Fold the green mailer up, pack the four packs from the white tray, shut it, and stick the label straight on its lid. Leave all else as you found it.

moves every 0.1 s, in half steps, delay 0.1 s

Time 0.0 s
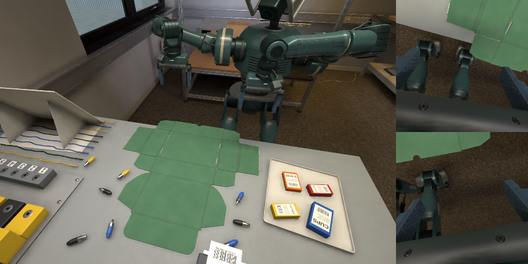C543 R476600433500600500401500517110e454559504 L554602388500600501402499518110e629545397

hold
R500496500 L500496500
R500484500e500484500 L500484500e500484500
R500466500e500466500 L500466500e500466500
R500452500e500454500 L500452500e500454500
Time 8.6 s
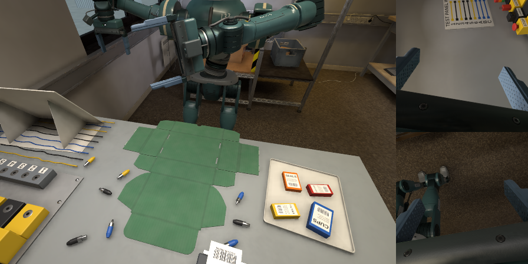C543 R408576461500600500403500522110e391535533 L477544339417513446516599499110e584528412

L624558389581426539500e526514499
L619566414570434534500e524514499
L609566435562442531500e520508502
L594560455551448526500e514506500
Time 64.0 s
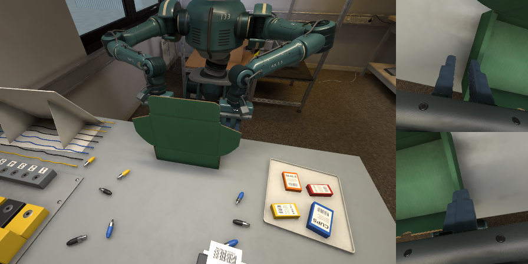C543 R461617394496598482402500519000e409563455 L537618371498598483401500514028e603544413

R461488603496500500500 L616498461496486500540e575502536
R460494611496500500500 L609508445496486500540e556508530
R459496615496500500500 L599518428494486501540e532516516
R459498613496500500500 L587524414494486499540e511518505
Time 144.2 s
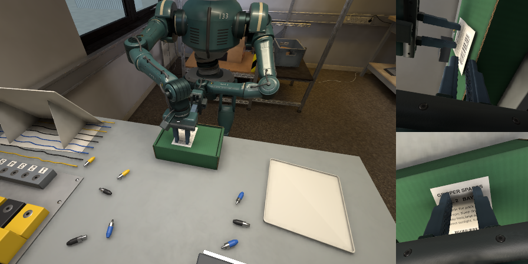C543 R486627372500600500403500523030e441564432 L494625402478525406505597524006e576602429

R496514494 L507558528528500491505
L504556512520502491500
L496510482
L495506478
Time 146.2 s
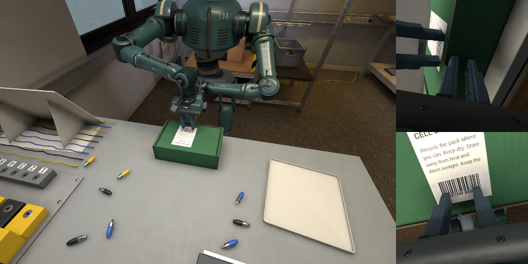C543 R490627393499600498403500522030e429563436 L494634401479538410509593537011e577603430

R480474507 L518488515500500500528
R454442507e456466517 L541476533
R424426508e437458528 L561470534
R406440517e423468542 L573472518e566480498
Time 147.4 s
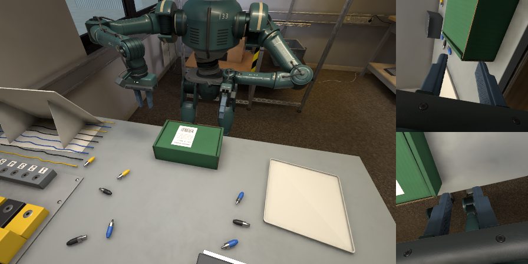C543 R448607401500600500403500523030e398553458 L525622405479538410509593537039e608591432

R500500500
hold
hold
hold
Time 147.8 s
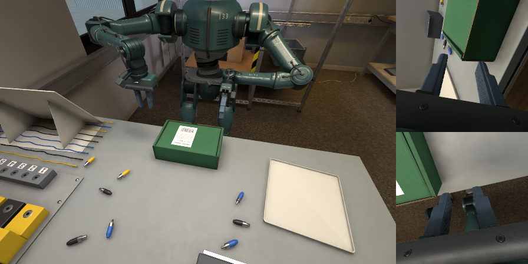C543 R448607402500600500403500523030e399553458 L525622405479538410509593537039e608591432

hold
hold
hold
hold
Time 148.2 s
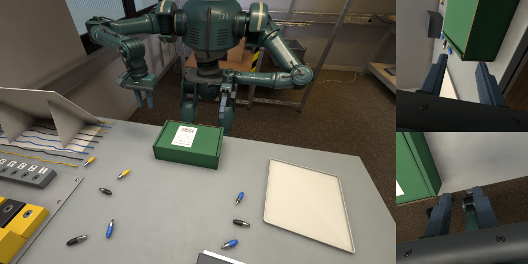C543 R448607401500600500403500523030e399553458 L525622405479538410509593537039e608591432

done
